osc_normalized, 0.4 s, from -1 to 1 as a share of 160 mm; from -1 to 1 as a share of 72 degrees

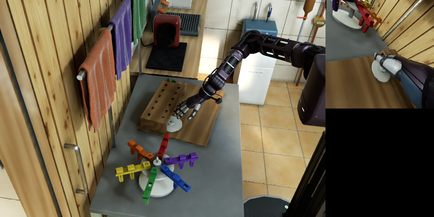R 530 -138 81, 1 -1 -100, 94 35 0, 33, tips 58 73 72, 27 113 89, 5 124 91, -18 119 86, -40 99 75. Base. Camera 510 1016 1093, 11 -76 -65, -99 -15 2

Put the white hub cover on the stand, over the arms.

[-0.009, -0.060, -0.160, 0.010, 0.002, -0.041, 0.20, 0.000, 0.000, 0.000, -0.001, -0.007, 0.007, 0.000, 0.000, 0.000, 0.000, 0.000, 0.000, 0.000, 0.000, 0.000, 0.000, 0.000, 0.000]
